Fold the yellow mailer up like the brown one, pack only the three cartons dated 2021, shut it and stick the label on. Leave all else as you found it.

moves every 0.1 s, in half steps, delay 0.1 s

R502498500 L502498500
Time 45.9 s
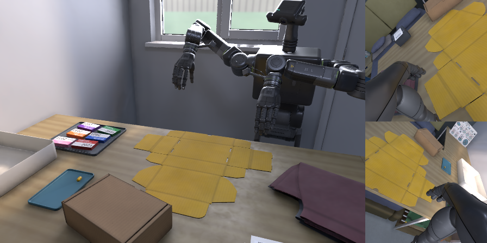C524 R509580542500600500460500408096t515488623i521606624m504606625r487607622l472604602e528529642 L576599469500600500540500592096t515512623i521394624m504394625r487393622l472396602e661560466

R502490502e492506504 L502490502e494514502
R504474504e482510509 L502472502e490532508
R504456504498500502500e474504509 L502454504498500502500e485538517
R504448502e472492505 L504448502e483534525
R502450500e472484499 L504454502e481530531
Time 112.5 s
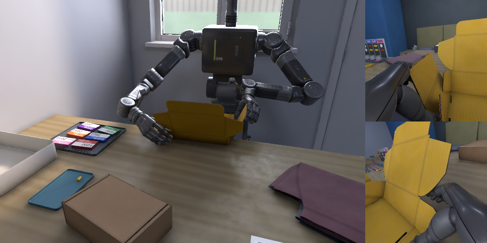C524 R488622496581558506519483403096t515490624i521604625m504604625r488604622l472603603e463588589 L567612511454570446466543584083t515502624i521405625m504404626r488403621l472404607e659596556

R481496529482506489500t500514503i500492502m500497500l500498501 L515494527t500501500
R483496529482506489500t500501500i500499500m501500500e487522539 L515494527e512494506
R485500525486504491500t500506501i500497501m500497500 L515498525502504500500
R489506520488504492500t500511501i500495501m500496500 L513498526502508500500i500499500
R496512512t500498500i500501500m500499500 L509504522504514500500
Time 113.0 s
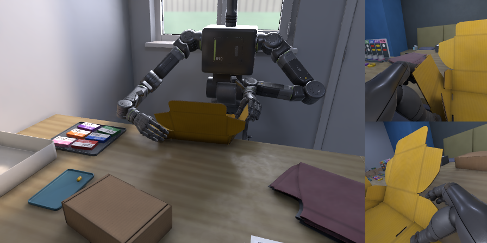C524 R484622501585552495513470406087t515498626i521598626m504601625r488600622l472600604e460592597 L570611517453570446467542584084t515503624i521405625m504404626r488403621l472404607e662595557

R500520508t500502500i500498500m500499500r500496500l500497502 L507506520506516502500
R502522504t500489498i501505498m500501500r500499500l500499500 L507506516508518504500
R502524504t499492498i500504499l500502499 L505504516508518504500
R504530504t496497499i500501500m500499500r500502500l500502499 L505504516508520502500
R506532504t493490498i500501500m500501500 L503506514506518502500
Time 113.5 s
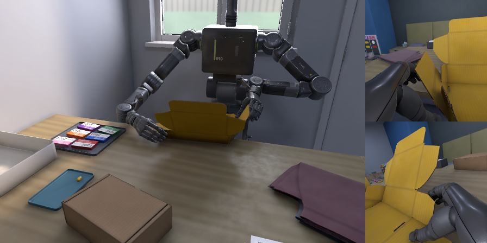C524 R483625502586550493511467406082t521503626i521599626m504599625r488599622l472597606e462594598 L571613522446572457478537590084t515503624i521404625m504404626r488403621l472404607e670590560

R506528504t488488497i500499500 L502504510504512502500i500501500
Rt486485497m500501500
Rt480484496
Rt477483495
Rt474481494
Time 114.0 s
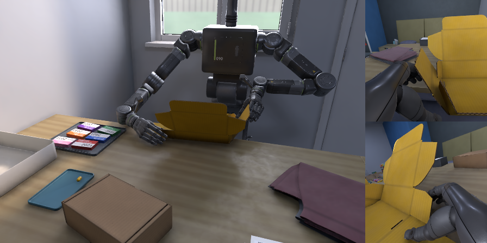C524 R483627502587549493511468406083t529502626i521599626m504600625r488600622l472600605e463594597 L572614524442573464486534593084t515503624i521404625m504404626r488403621l472404607e674586561

Rt472481493
Rt470480493
R504522508t473479492 L498498496
Rt471479491
Rt467479490
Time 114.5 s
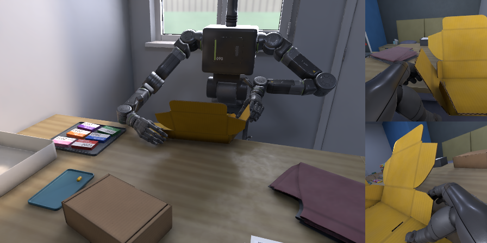C524 R483626502587549493511468406085t526499625i521599626m504600625r488600622l472600605e463594597 L572614524442573464485534593084t515503624i521405625m504404626r488403621l472404607e674586561

Rt465478489
Rt464478488
Rt464478487
Rt464477486 L498498506500494500500
Rt464477486 L501498514500480498500
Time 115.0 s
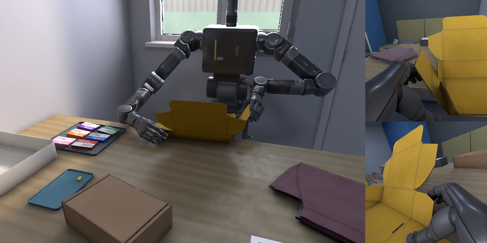C524 R484625501587549493510468406087t523498625i521599626m504600625r488600622l472600605e463594597 L572613524442573464485534593084t515503624i521405625m504404626r488403621l472404607e674586561

L499498524498470498500e454552500
Rt465479486 L495498526496468498500
Rt465480487 L483496523492474498500
Rt465481487 L467496517488484496500
Rt465482488 L456496512486490497500
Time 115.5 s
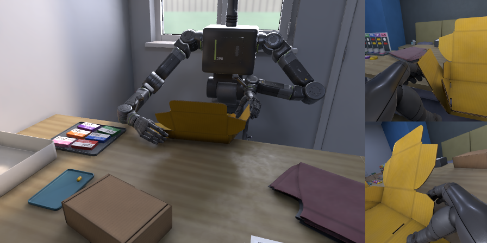C524 R484625501587548493510469406087t522497625i521599626m504600625r488600622l472600605e463594597 L571613529452571449466538586084t515503624i521405625m504404626r488403621l472404607e664597562

Rt466483488 L450496512484494497500i500499500
Rt466484488 L460498508486494499500
L476500505
Rt466485489
Rt469485490 Li501502501
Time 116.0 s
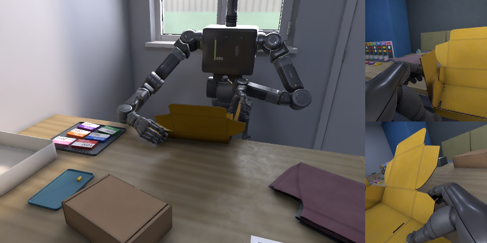C524 R484625502587548493510469406086t523499626i521599626m504600625r488600622l472600605e463594597 L563612531455566440462547580085t515503624i521403625m504404626r488403621l472404607e650606563

Rt468486490
Rt469486491
Rt469486491 Li500502500
Rt471486492 L496500496i500502500
Li500502500
Rt472486492
Rt473486493
hold
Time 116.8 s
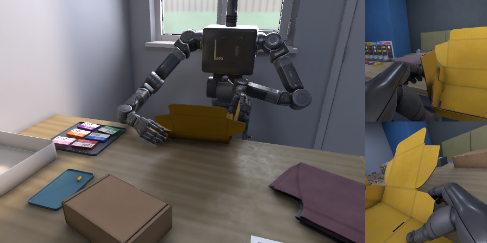C524 R483626502587549493510469406085t525500625i521599626m504600625r488600622l472600605e463594597 L563612531455566440463547580084t515503624i521404625m504404626r488403621l472404607e650606563

Rt473485493
Rt474485493 L498500496
Rt475484493 L497498482504502498500e503488484
L497496466506504496500
Rt476484494 L496494456508506496500
L496496454508504496500t500499500
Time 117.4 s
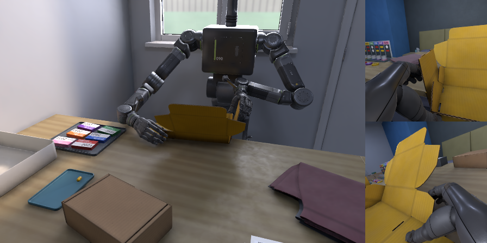C524 R483626502587549493511468406085t527500625i521599626m504600625r488600622l472600605e463594597 L563612526455569443465545582084t515504624i521405626m504404626r488403621l472404607e651604559

Rt477484494 L496494454508504496500
Rt477484494 L496494456508504496500
Rt478484494 L496494458508504498500t501498501e507476476
Rt479484494 L494496460506506498500t501497501
L495496466504506498500i500499500
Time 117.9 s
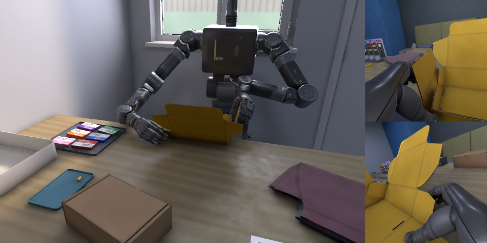C524 R483626502587549493511468406086t528499625i521599626m504600625r488600622l472600605e463594597 L562611517455574449469540586085t514504624i521405626m504404626r488403621l472404607e653600555

L497500474502508498500
Rt479485495 L499500478500508500500
Rt481485495 L499500480500506500500t502497501
Rt482486495 L499498486500504500500
Rt483486495 Lt502496500
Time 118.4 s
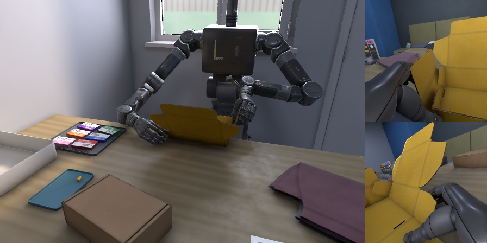C524 R483626502587549493511468406088t529497624i521599626m504600625r488600622l472600605e463594597 L562611511453575453475540588084t515503625i521404626m504404626r488403621l472404607e656596553

Rt483486495
Rt484486496
hold
Rt483486496 L500500498
R504516508
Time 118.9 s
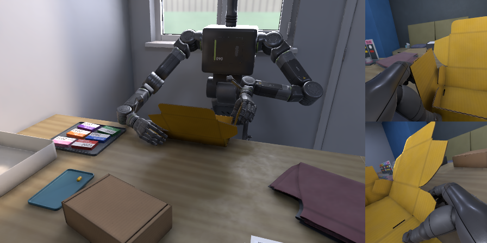C524 R483627502587549493511468406087t532497624i521599626m504600625r488600622l472600605e463594597 L561611511453575453475540588082t516501624i521404626m504404626r488403621l472404607e656595553

R504514506e498512508 L500498500e498504494
Re492524512 Le496512490
Re489534516 Lt500499501e495522486
Re487538519 Le493528486
R504518508e489534516 L498500500e494526488
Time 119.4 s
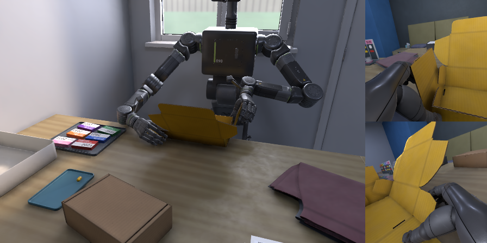C524 R483627502587549493511468406088t531497624i521599626m504600625r488600622l472600605e461597598 L562611511453575453475539588082t516501625i521404626m504404626r488403621l472404607e656597551

Re492526512 Le496518490
hold
Lt500499500
hold
L500500500t501500500
hold
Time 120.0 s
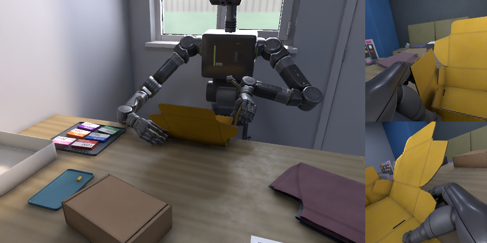C524 R483627502587549493511468406088t531497624i521599626m504600625r488600622l472600605e459601600 L561611511453575453475540588083t515502625i521404626m504404626r488403621l472404607e655601549

hold
R508518506494488506500
R516516505490476512500 Lt501500499i501500499
R520514503489466516500
R522514503489466516500
R520516505489470514500
R516518507488474512500
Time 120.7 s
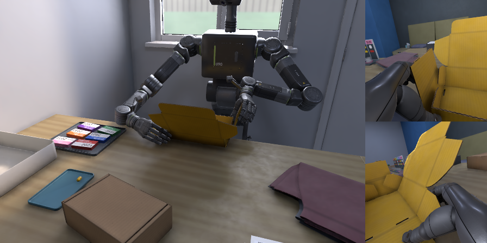C524 R486626502583555506530466411088t532497624i521600626m504600625r488600622l472600605e461596590 L562611511453575453475540588084t515503624i522404625m504404626r488403621l472404607e655601549

R512518508488478512500 Li499500501
R512518510488480512500t482486496 Lt501499501
R510518510487484515500
R510516510485486515500
R506518510486490511500
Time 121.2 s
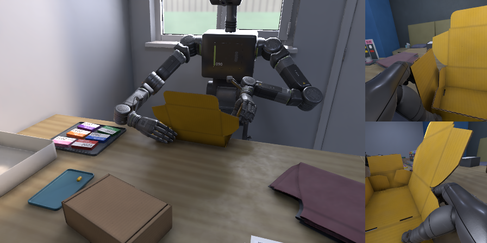C524 R488626502576563516548464420088t533497624i521600626m504600625r488600622l472600605e464591582 L562611511453575453475540588084t515503624i521404625m504404626r488403621l472404607e655601549

hold
Lt501498501
Ri501500499
Lt501498500
R500520508492498500500 L496498500498502500500
R502520510488496502500 L494496498494508500500t501498500
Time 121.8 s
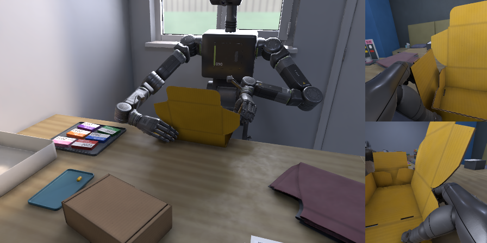C524 R489626503572567517552463423088t534497624i521599625m504600625r488600622l472600605e464590582 L562611511452575453475540588084t515503625i521404626m504404626r488403621l472404607e655600549

R502518510484494505500 L492496496492512500500
R504518510484494507500 L492496496492516500500
R504518510484494507500i501501501 L490494496492516500500
R504518510484494509500 L490494496492516500500i501500500
R504518510484494509500 L488494494490516500500t501497500
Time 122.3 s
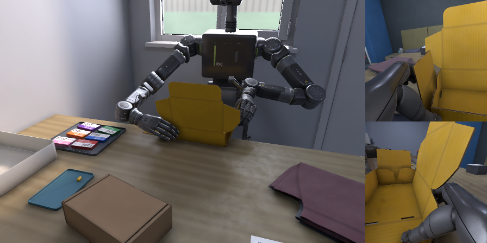C524 R490625503569571514557459428088t534497624i521601625m504600625r488600622l472600605e463591584 L560610510447572455485545588084t515503624i520404626m504404626r488403621l472404607e660598550

R504520510484494509500i501499500 L490496494490516500500
R502520510486494509500 L490496494492514500500
Ri501499500
R500524506492496502500 L496498498
R498524506
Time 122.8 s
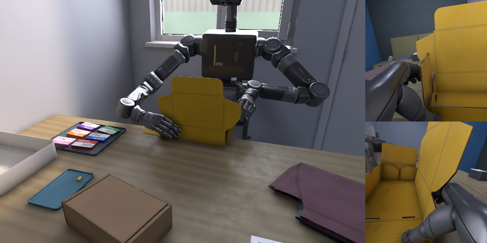C524 R490624504564576511561458433088t534497624i521600625m504600625r488600622l472600605e462592585 L558609510442569456494550586083t515502624i521404626m504404626r488403621l472404607e663595551

L496500498500500500500
hold
Ri501499501 Lt502498501
L492498500498510494500
L486498501495522486500
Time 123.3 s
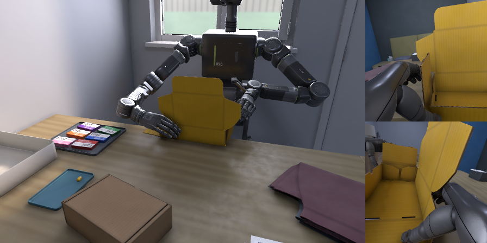C524 R491624504564576511562458433088t534497624i521600626m504600625r488600622l472600605e462592585 L558609510442569457495550586083t515502624i521404626m504404626r488403621l472404607e663595551

Ri501498500 L480496499495530478500e511460478
L478498499495530476500e505458472
L478498499499526472500t500499500i501500499
L476500501503522468500
L476502499505518466500
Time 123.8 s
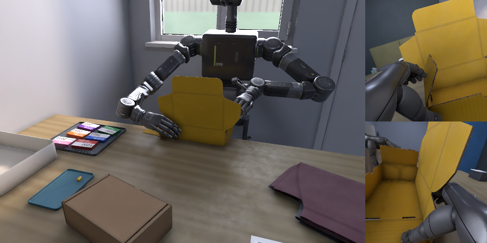C524 R491624504564576511562458433088t534497624i521600625m504600625r488600622l472600605e462592585 L555609510448578467523551583083t516502625i520404625m504404626r488403621l472404607e665587546

L476504499507516464500t499500500
Ri502498500 L478506501507512462500i503501501
L480506501504508460500
L480508503502506460500i502502501e444470458
L482510501502504460500i501502501
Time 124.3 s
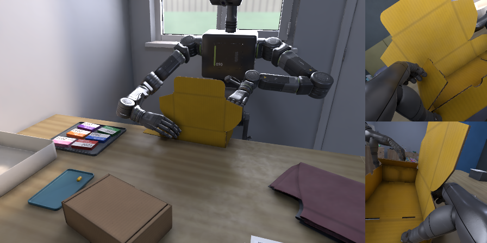C524 R491624504564576511562459433088t534497624i521600625m504600625r488600622l472600605e462592585 L552610510471592474545537581084t515502624i522403625m504404626r488403621l472404607e657580536

L484508501502502458500t499499500i501502501
L486510501502500460500i501502501
L490508502501498470500
Ri500499501 L494506502
L496504500502500494500i500501500
